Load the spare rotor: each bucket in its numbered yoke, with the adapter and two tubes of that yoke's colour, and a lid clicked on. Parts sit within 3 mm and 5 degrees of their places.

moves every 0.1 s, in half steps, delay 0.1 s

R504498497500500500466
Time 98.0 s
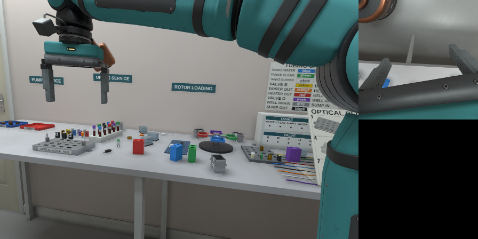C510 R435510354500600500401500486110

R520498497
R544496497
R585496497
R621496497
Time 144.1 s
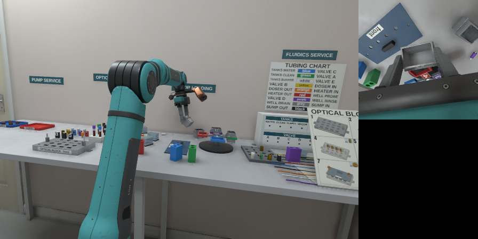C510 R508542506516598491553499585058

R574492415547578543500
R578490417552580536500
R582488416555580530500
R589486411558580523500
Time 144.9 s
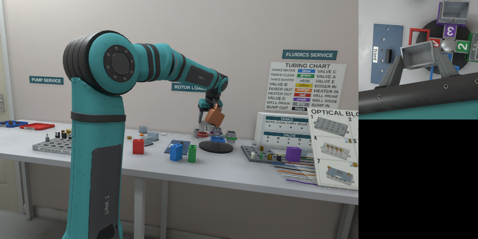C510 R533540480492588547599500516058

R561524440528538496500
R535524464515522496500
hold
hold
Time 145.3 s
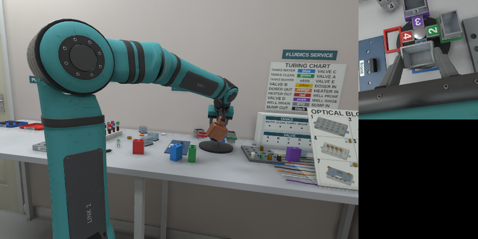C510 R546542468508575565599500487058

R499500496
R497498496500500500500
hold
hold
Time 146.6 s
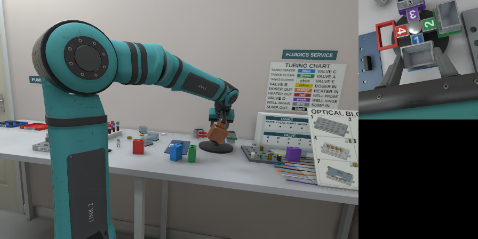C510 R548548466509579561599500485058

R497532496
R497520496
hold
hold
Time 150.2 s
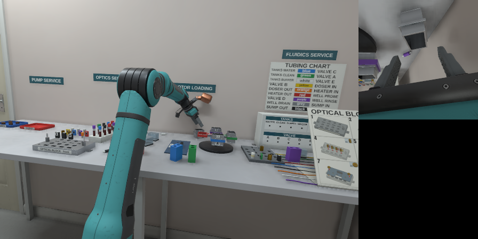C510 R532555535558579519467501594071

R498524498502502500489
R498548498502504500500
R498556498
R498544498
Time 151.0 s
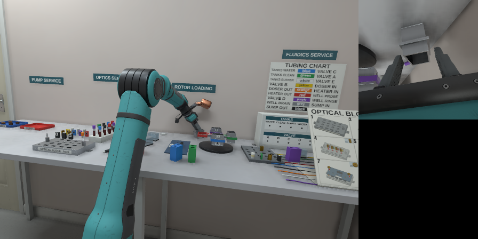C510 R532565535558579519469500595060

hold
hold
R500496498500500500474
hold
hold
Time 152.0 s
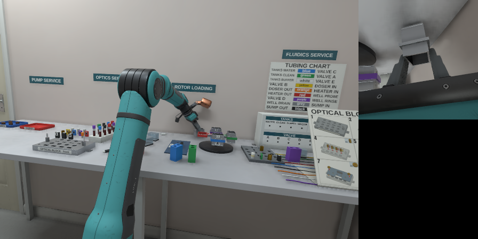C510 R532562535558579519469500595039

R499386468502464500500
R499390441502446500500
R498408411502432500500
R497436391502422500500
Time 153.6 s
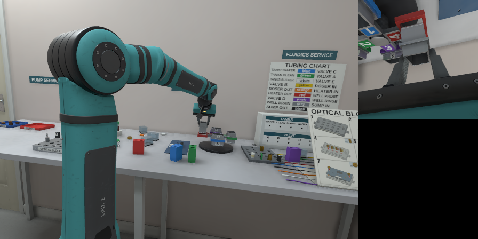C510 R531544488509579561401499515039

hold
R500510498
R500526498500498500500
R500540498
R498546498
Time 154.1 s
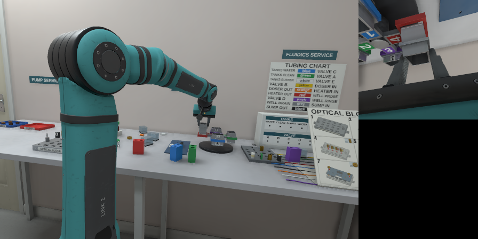C510 R531547488509579561401499515039

R497540496
R497534496
hold
R498508498
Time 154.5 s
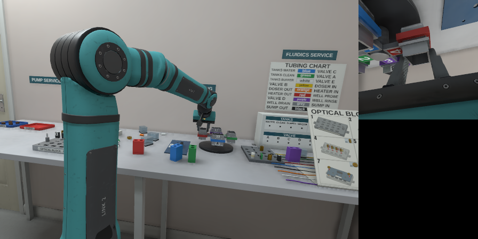C510 R531553488508579561401499515039

hold
hold
hold
R500498498500500500513
hold
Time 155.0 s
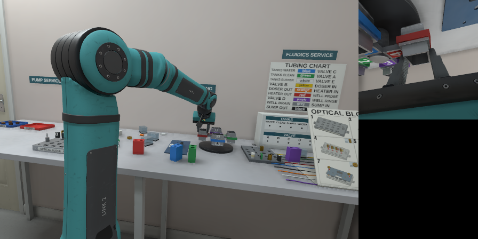C510 R531554489509579561401499515039

hold
hold
R497482496
R497458496
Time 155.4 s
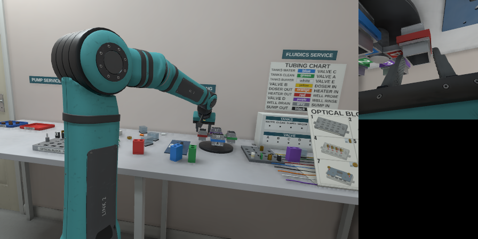C510 R532555489508579561401499515052

R493438481494500501500
R483432454486500502500
R470448412472500504500
R455476371457500507500
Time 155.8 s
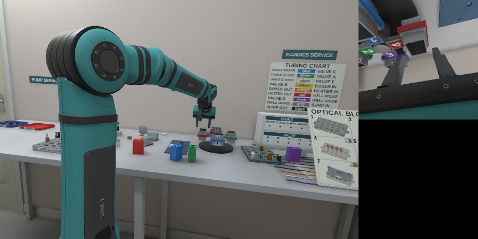C510 R530546485508582557401499515052

R446500338444500507500
R439516321435498508500
R439522317435498508500
R442528323436498508500
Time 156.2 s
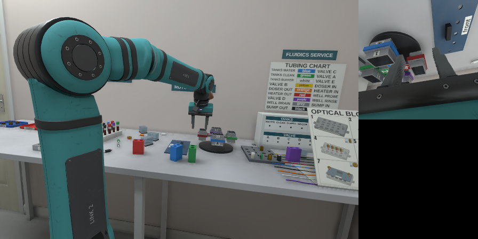C510 R522546460504595531401500514052

R450534348446500506500
R462542387460500506500
R477540429474500504500
R488528463
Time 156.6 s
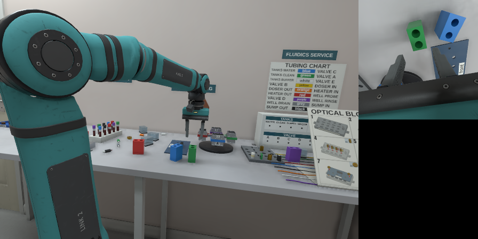C510 R514552437501600504401500514052

hold
hold
hold
hold
R498522500500498500500
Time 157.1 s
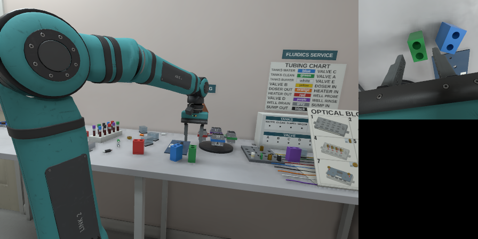C510 R513554434500600500401500514052

R500544500
R500552500
R500542500
hold
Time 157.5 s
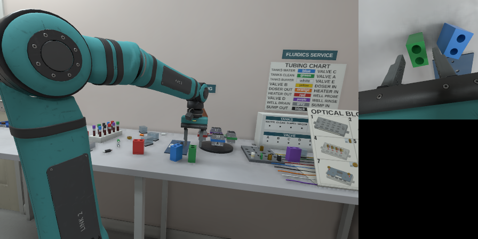C510 R513561435500600500401500513052

hold
R500500498
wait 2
R500498498500500500474
hold
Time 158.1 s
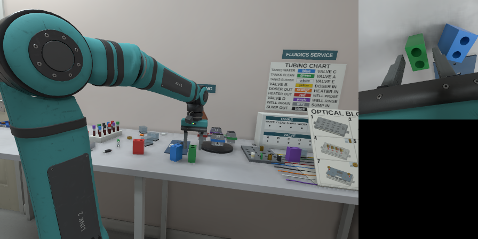C510 R513563435500600500401500513052

hold
R498498498
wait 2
R500486498
R500462498
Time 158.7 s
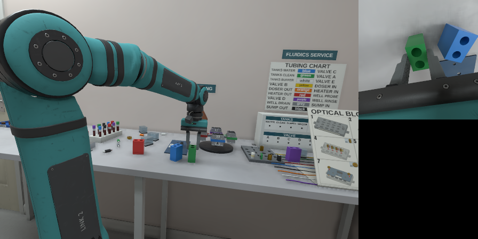C510 R513563435500600500401500513032

R502428502
R509394507
R523372519
R544366536
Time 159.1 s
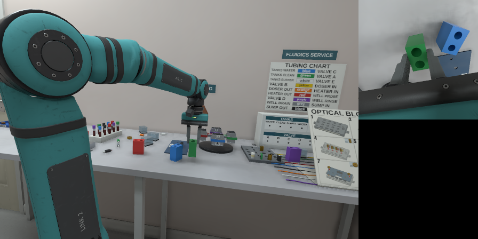C510 R514554435500600500401500513032

R568374556
R587390573500502500500
R603410585
R612430594
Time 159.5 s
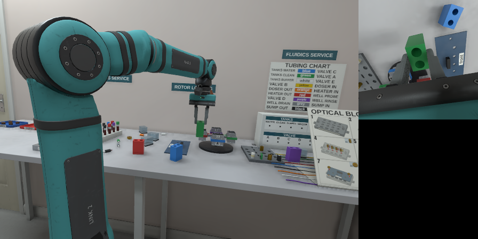C510 R523533443500600500401500513032

R619454599500502500500
R622474602
R624496604
R624514604
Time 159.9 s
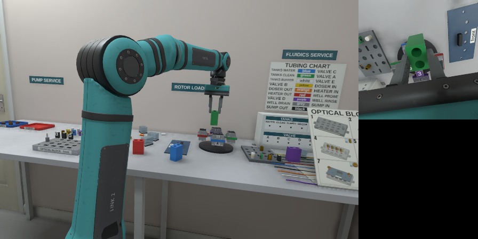C510 R541524459499600500401499514032

R619530601500502498500
R610544594
R591552575
R563556553
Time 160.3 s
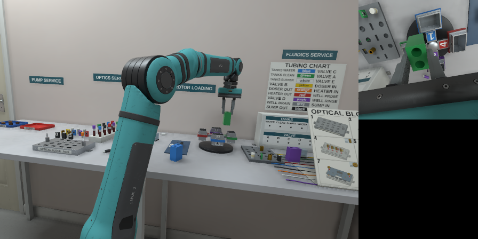C510 R559527474499600499401499515032

R535544529502500500500
R514526512
hold
hold
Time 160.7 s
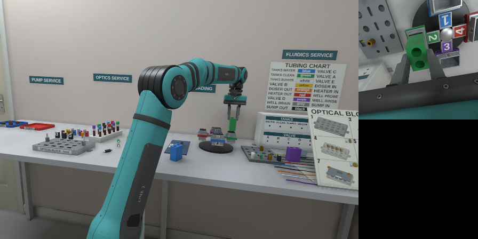C510 R569536482500600499401500515032

hold
hold
R498510498
R498526498
R497542496
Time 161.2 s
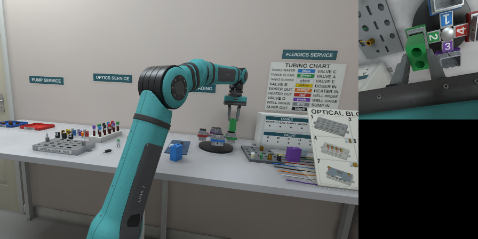C510 R570537483500600500401500515032

R497548496
R497550496
R498550498
R500544498
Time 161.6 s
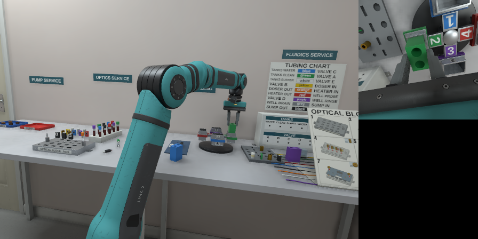C510 R570545483500600500401500515032

R500534498
R500520498
hold
hold
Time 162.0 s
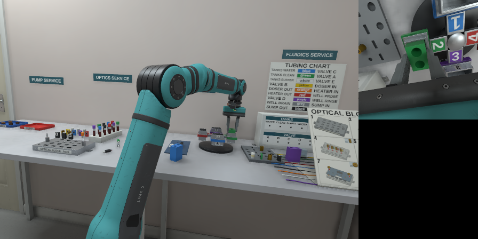C510 R570551483500600500401500515032

R498498498
hold
hold
R498498498500500500519
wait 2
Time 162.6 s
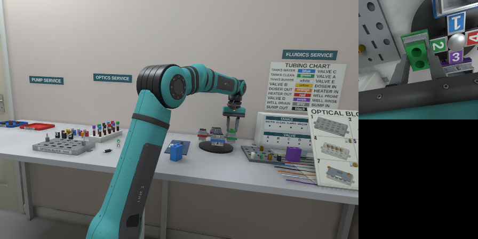C510 R570552483500600500401500515044

hold
R497484496
R497462496
R486442490502504500500
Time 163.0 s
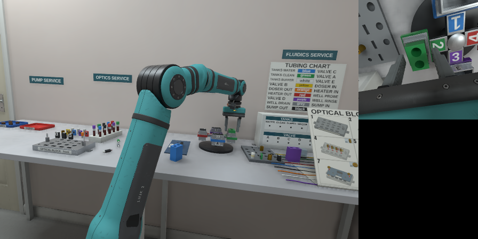C510 R570551483500600500401500515051

R466434477500506500500
R435446458500510500500
R403468436500514500500
R378488422500518500500
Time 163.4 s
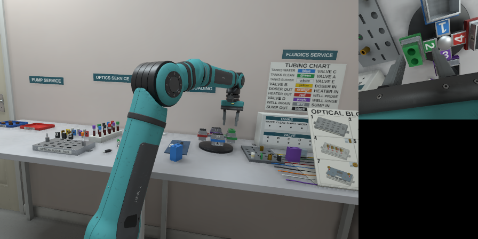C510 R566543480500600500402500518051

R365504412500522500500
R360512411500526500500
R360516411500528500500
R360516409500528500500
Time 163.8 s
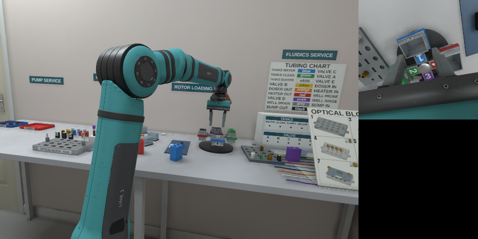C510 R543543466500600500405500531051

R360514409500528500500
R358514409500526500500
R358514409500526500500
R363518412500524500500
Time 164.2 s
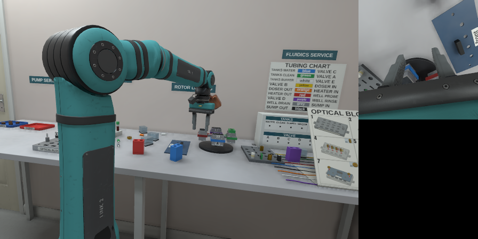C510 R520546451500600500411500546051

R369524415500520502500
R392532430500516502500
R421540448500512502500
R453536469
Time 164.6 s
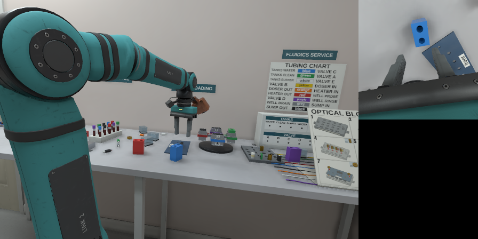C510 R500550438500600500417500555051

R477524483
R491510493
hold
hold
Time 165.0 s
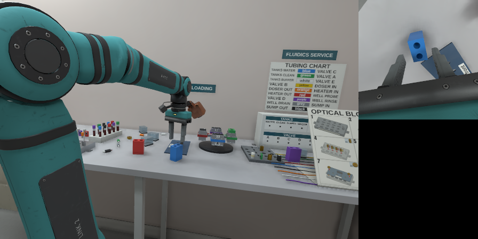C510 R496554436500600500418500557051

hold
R500520500
R500542500
R500550500500502500500
R500542498
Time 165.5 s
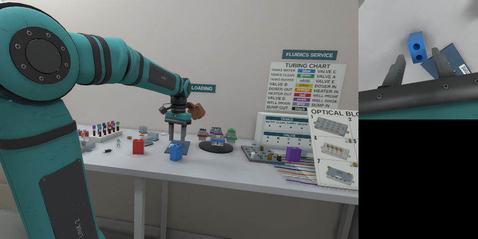C510 R495557436500600500418500557051

R500524498
hold
hold
hold
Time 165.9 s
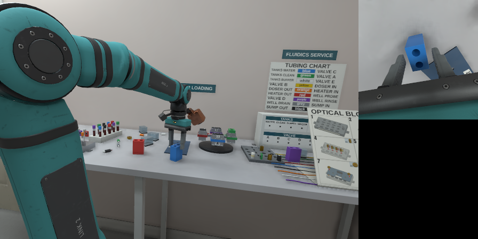C510 R496563436500600500419500558051

hold
R500498498500500500476
hold
hold
hold
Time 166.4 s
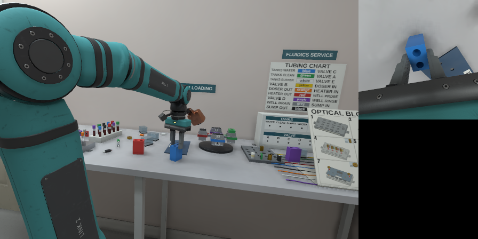C510 R496563436500600500419500558032

R500484498
R500458498
R506422501500506500500
R517390507500520500500
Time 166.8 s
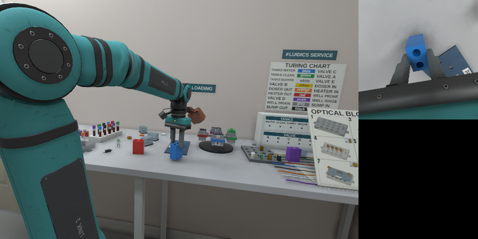C510 R496560436500600500419500558032

R544378523500540500500
R576384545500560500500
R609408562500574500500
R632436576500584500500
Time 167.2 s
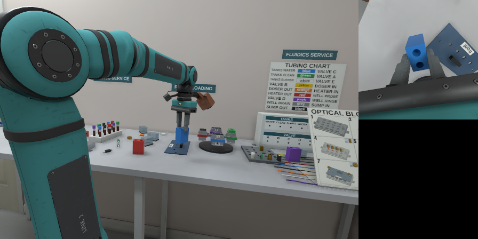C510 R503541441499600500434499575032

R645458582500588498500
R651470583500590498500
R649478584500586498500
R644486580500578500500
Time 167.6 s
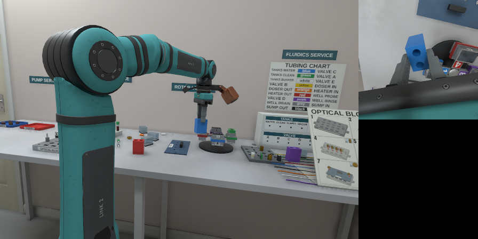C510 R526534454499600500477500597032

R622500570500562500500
R591518550500544500500
R555524530500526498500
hold
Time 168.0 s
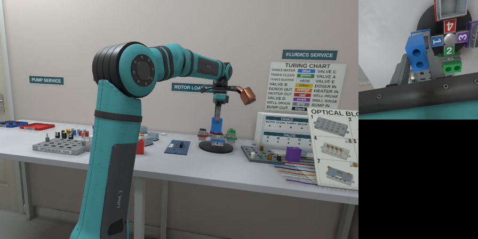C510 R545535465499600500511500599032

hold
R502500500
hold
hold
hold
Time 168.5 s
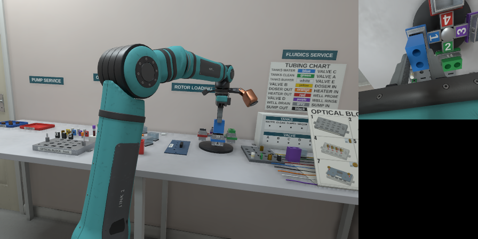C510 R548537466500600500515500599032

R496500499
R496506499
R496514499
R498524498
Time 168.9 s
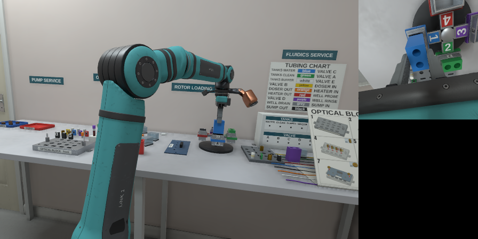C510 R548537467500600500514500599032

R498534498
R498544498
R498548498
R497550496
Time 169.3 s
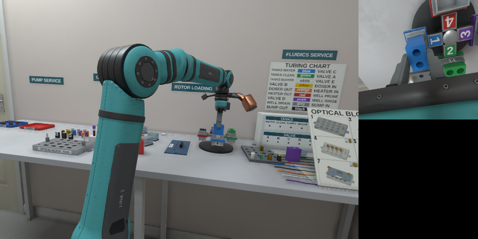C510 R547544467500600500514500599032

R500542498
R499534496
R500520498
hold
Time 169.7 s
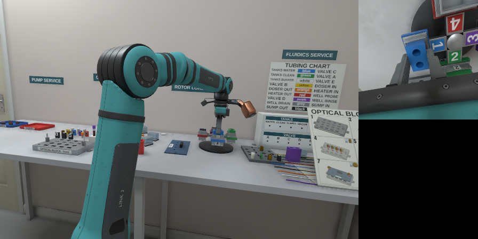C510 R548550467500600500514500599032

hold
hold
R498498498500500500519
hold
hold
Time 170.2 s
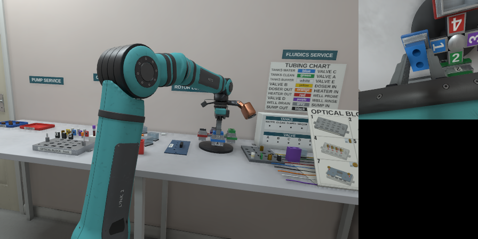C510 R547552467500600500514500599033

hold
R498484498
R498462498
R485444494
